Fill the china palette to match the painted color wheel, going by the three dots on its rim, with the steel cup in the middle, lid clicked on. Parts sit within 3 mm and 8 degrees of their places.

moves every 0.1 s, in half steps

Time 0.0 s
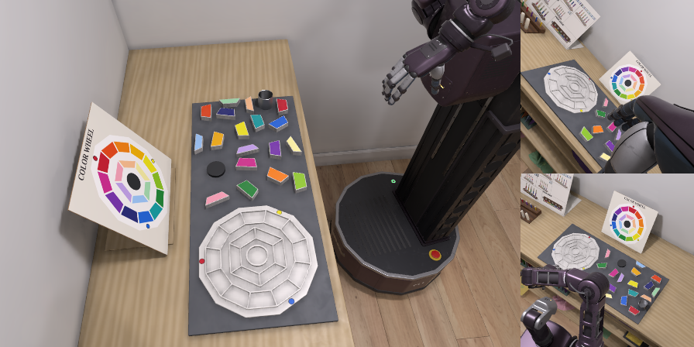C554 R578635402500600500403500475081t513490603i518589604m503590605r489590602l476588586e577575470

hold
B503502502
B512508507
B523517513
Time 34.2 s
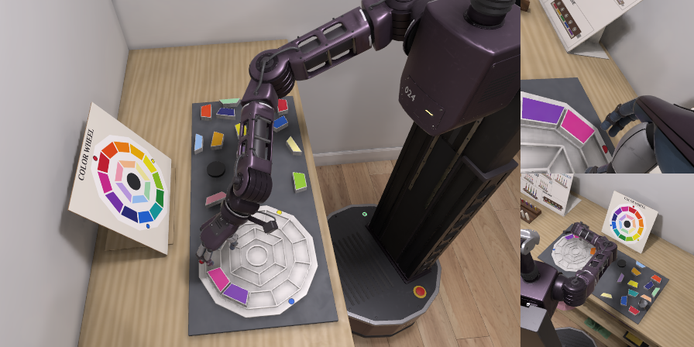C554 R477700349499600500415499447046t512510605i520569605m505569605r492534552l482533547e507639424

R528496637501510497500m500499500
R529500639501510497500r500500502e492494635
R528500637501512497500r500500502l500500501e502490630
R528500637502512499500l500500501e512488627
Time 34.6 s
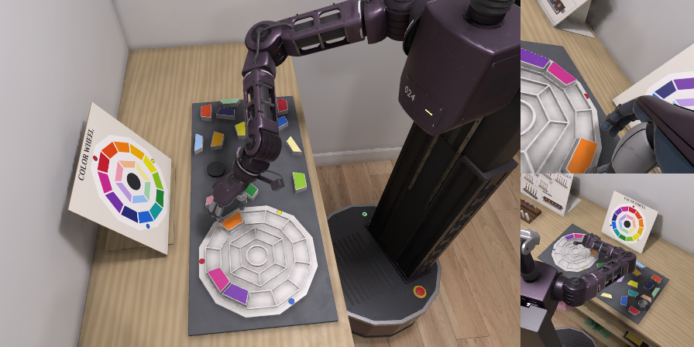C554 R482700376500600499412499453045t512510605i520568605m505568605r492534555l482532549e505639450

R528500637502510499500e523488626
R528500637502510499500l500500501e532482627
R529500639502510499500
R529500639502512499500
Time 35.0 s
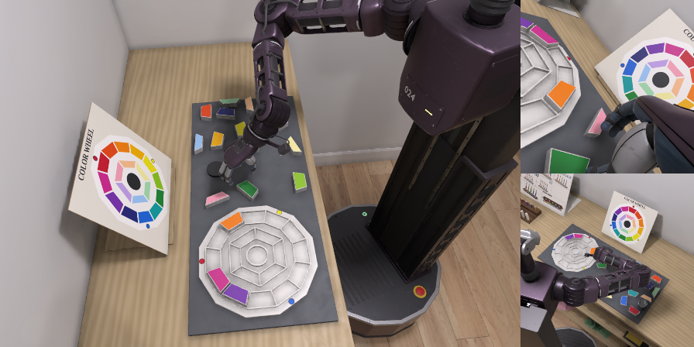C554 R486700399499600500409499458045t512510605i520568605m505568605r492534555l482532550e510636474

R529502639499512498500
R528500637499510498500
R527500635502510499500
R527500635502510499500
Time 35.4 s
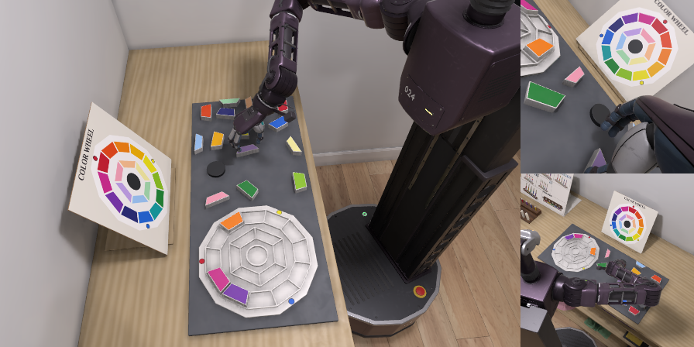C554 R491700429500600500406500466045t512510605i520568605m505568605r492534555l482532550e524630496

R527500634502510499500
R526500632500510500500
R524500615500510500500
R520500592500508500500
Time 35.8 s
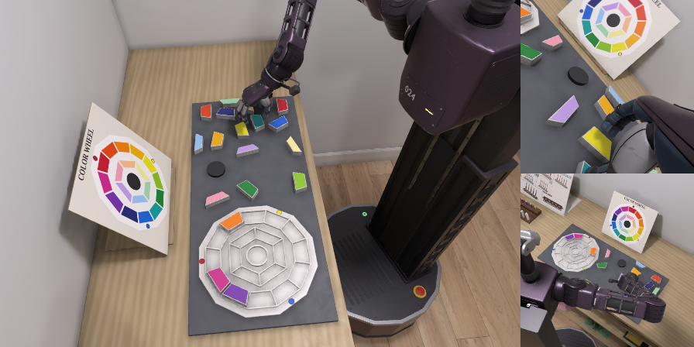C554 R496700451500600499404499471045t512510605i520568605m505568605r492534555l482532550e541620510

R512500563502506499500
R507506539
R503534516
R501562506
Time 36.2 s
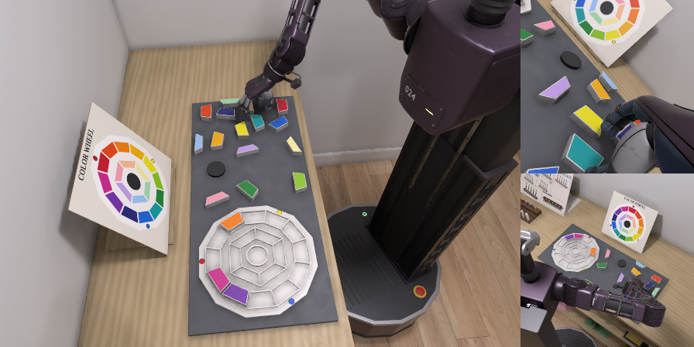C554 R497704461500600500403500474045t512510605i520568605m505568605r492534555l482532550e546616513

R499554498
R499524498
hold
hold
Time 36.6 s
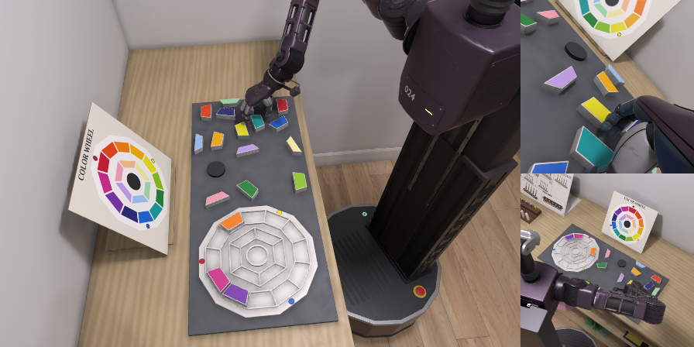C554 R497709461500600500403500474045t512510605i520568605m505568605r492534555l482532550e542620511

hold
R501500497
R499500498
R496502506t501505500i500498500m500497500
R492506515t500503500i500497500
R493520512t501505500
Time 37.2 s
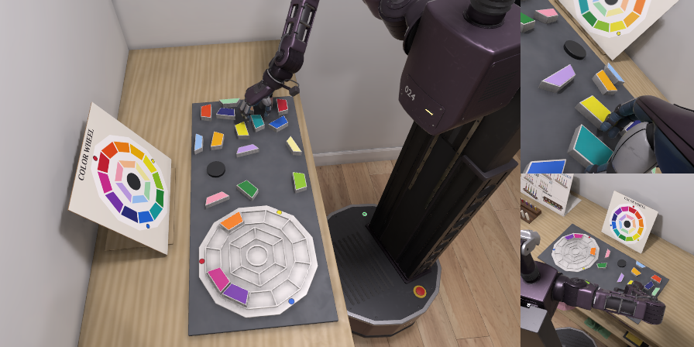C554 R497709462500600500403500474040t513513605i520566605m505566605r492534555l482532550e543620512

R496530506t500500499i500499500
R499524498t500499500
Rt500499500
hold
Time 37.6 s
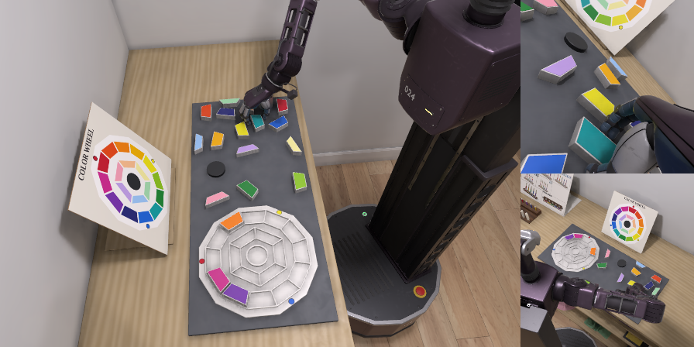C554 R496714463500600500403500474039t513513604i520565605m505565605r492534555l482532550e541621511

R502500499
hold
hold
Rt500510500i500489500m500490500
Rt500505500i500497500m500498500
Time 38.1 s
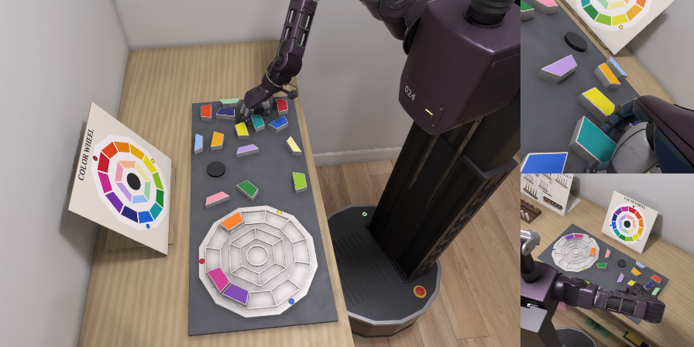C554 R496714463500600500403500474036t513515605i520564606m505563605r492534555l482532550e541622511

Ri500496500m500496500
Rt500502499i500498499m500498499
Rt500507499i500494499m500495499r500500499l501500499
Rt501512497i499492498m500493498r500500497l501500498
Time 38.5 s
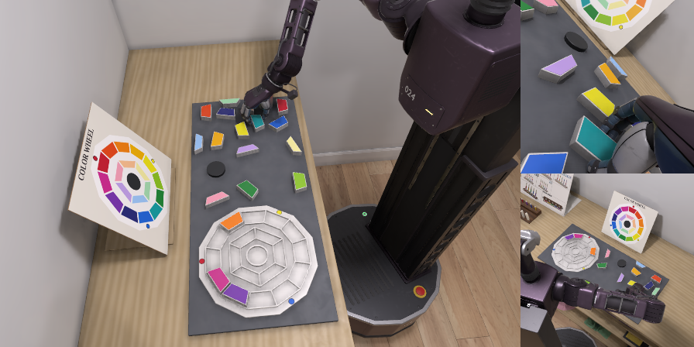C554 R496714463500600500403500474028t513518604i520559605m505559605r492534555l482532550e541622511

Rt501514497i499492499m500493498
R499496498t501514497l501500498
R499482498r500500498l501500498
R501458497i499493498r500500498
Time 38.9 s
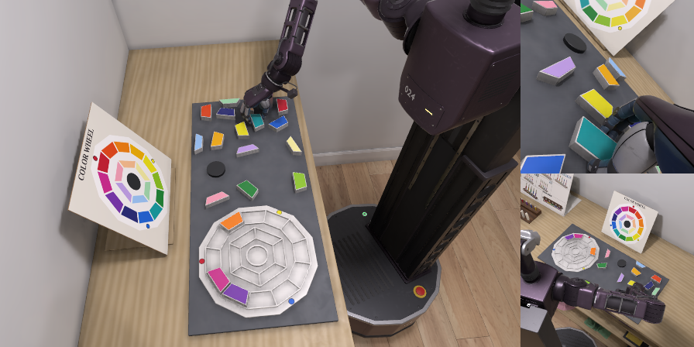C554 R496712463500600500403500474027t513519604i520558606m505559605r492534552l483532547e541621511

R502438499r500500498l500500498
R502426499
R504436480500490500500r500500498l500500498
R509460449500474500500
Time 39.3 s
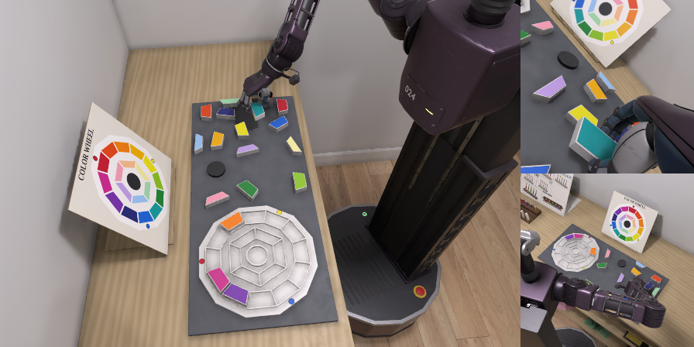C554 R496699461500600500405500470027t512519604i520558605m505559605r492534550l483533545e547615514

R515484411500452500500
R521496381500434500500r499501498l500501499
R524500362500424500500
R527500354499420498500e427542455
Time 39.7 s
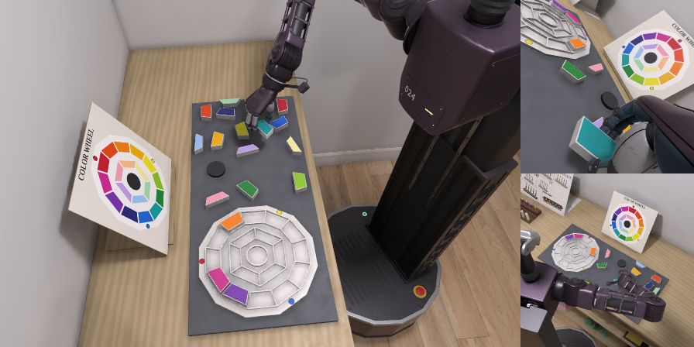C554 R501699438500600500426500433027t512519604i520558605m505559605r491534548l482533544e540620510

R527498354500420500500
R524496355498420501500
R527500354500418500500
R527500354500418500500
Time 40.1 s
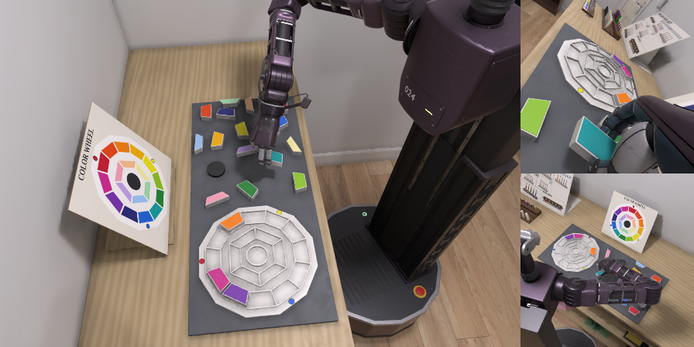C554 R506698411500600500471500404027t512519604i520558605m505559605r491534548l482534544e523628496

R527500354500418500500
R526498356498420501500t502514497r500501499l500501499
R526498356498420501500
R528498356500420500500
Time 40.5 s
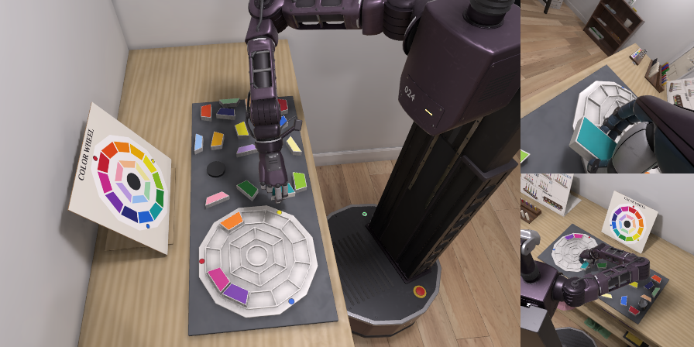C554 R510699383500600500524500403027t513519604i520558605m505559605r491535547l482534543e507629470

R528498356500420500500
R530498355500420500500
R530504355498418501500e508536319
R530514355498418501500e535538306
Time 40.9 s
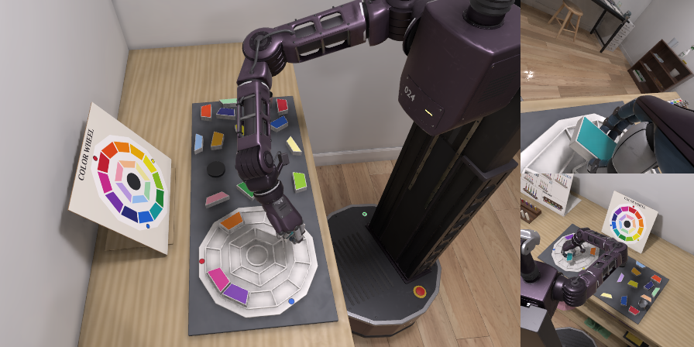C554 R515699355500600501570501429027t513519604i520558605m505559605r491535547l482535543e503634437

R528528369497428499500e558538312
R523540396498444501500
R514540438498466501500
R508524474499484503500
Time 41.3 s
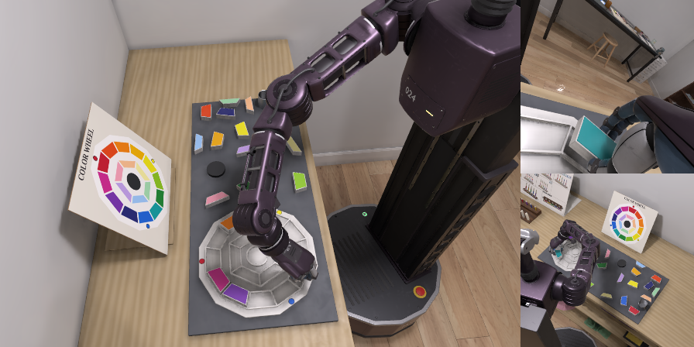C554 R520706337502600500590499457027t513519604i520558605m505559605r491535547l482535543e516641405

R500508496
hold
hold
hold
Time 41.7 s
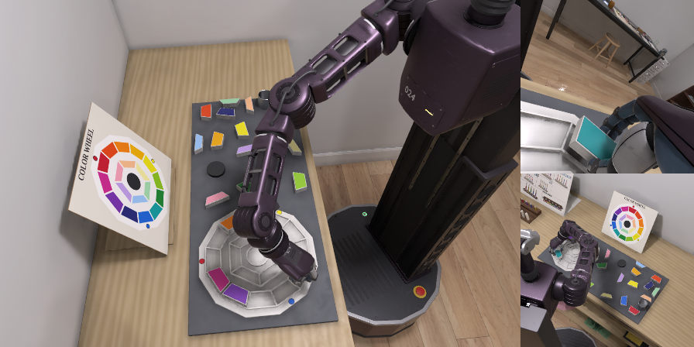C554 R519706337501600500590499457027t513519604i520558605m505559605r491535547l482535543e517642403

hold
R502502499
R504506498
R505510497500502500500
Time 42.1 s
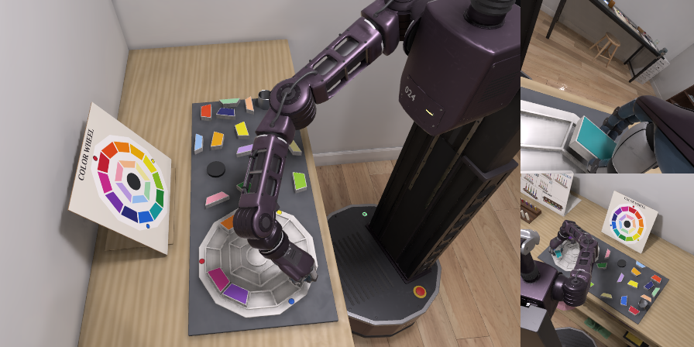C554 R519707337500600500590500457027t513519604i520558605m505559605r491535547l482535543e517642403

R504512498
R502512499
R503512501
R503512501
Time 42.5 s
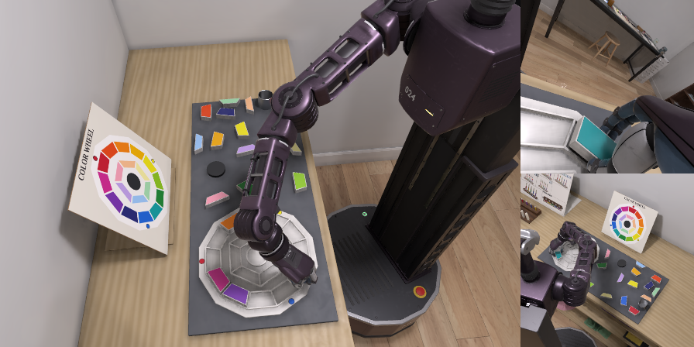C554 R519710337500600500590500456027t513519604i520558605m505559605r491535547l482535543e519643402

R502512499
R502512499
hold
hold
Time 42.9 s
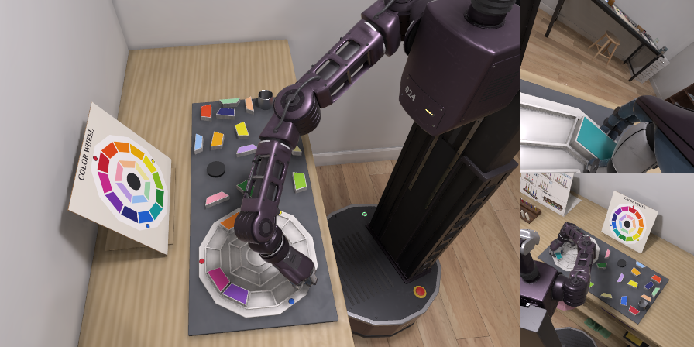C554 R519712337500600500590499456027t513519604i520558605m505558605r491535547l482535543e520645401

R502498499
hold
hold
Rt500514497r500501500l500501500
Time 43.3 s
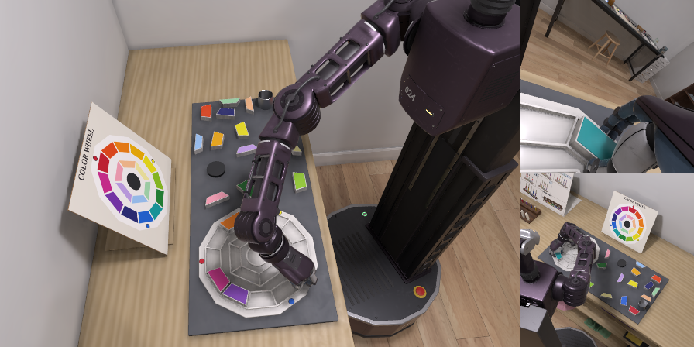C554 R519711337500600500590500456027t513519604i520558605m505559605r491535547l482535543e520645402

hold
hold
R503500501t500508498i500496499m500497499
R503502501t500501500i500499500m500499500l500499500
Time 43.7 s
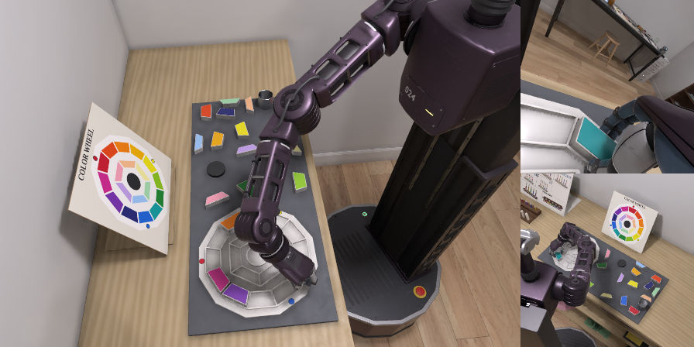C554 R519711337500600500590500456027t513519604i520559605m505559605r492536547l482535543e520645402

Rt500498500i500502500m500502500r500499500
R500500500t501496500i500504500m500504500
R502486499t500493500i500509500m500509500r500499501l500500501
R500470504500502500500t500493500m500510500r500498503l501499503
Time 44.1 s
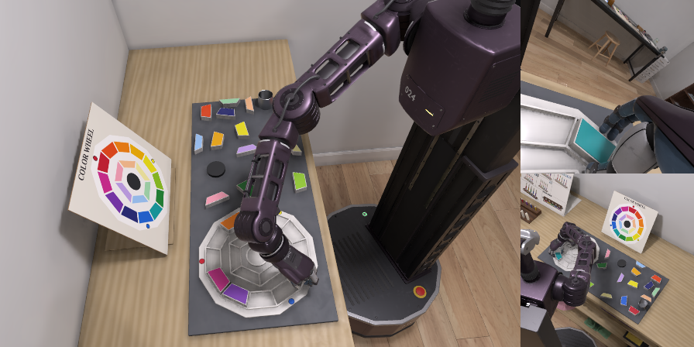C554 R520710337500600500590500456039t513513605i520565605m505565605r492535548l481535543e519644402

R492462530500518500500t500496500m500506500r500499505
R481466562500536500500l501499504
R472480598500558500500e430476654
R467490620500572500500m500499500r500500502l500500503
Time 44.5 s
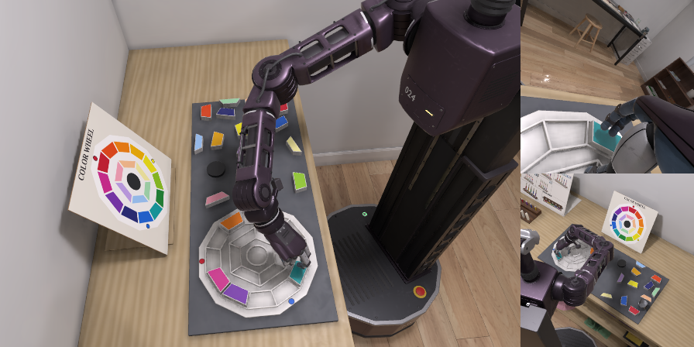C554 R515705350499600500575501433045t513511605i520568605m505569605r492534552l482533547e509640420

R466498632500578500500
R466498632499580498500r500500502
R466498632499580498500r500500502l500500501
R467498629499580498500e514460644
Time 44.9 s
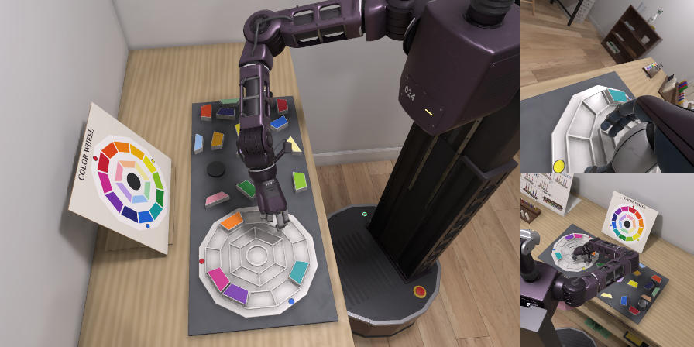C554 R507705376499600500530500405045t513511605i520568605m505568605r492534555l482533549e504634454

R469498628501578497500e530472636
R466498627501578497500
R465500630501580497500
R462500629500580500500
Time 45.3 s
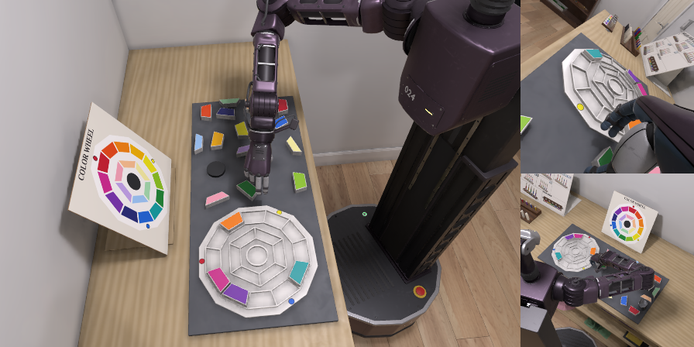C554 R500704401501600499478500402045t513511605i520568605m505568605r492534555l482533549e512631480

R462500629500582500500
R462500629501580502500
R462500629503580501500
R462500629502580499500
